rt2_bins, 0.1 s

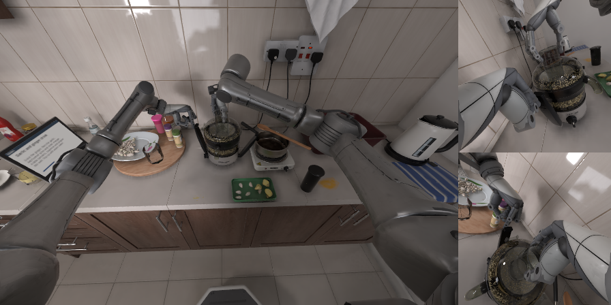R 748 7 252, -1 0 -100, 91 41 -1, 55, tips 12 13 134, 25 82 136, 7 86 135, -11 81 131. L 782 142 179, -10 -41 -91, -46 82 -33, 0, tips 22 -47 87, 19 -51 134, 7 -47 80, -11 -44 72. Base. Head -3 43. Camera 141 -4 600, 73 -4 -69, -5 -100 0

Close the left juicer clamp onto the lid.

0 128 128 128 128 128 128 157 128 128 128 128 128 128 128 128 128 128 128 128 127 125 129 128 128 128 255 128 128 128 128 128 128 128 128 128 128 128 128 128 128 128 128 128
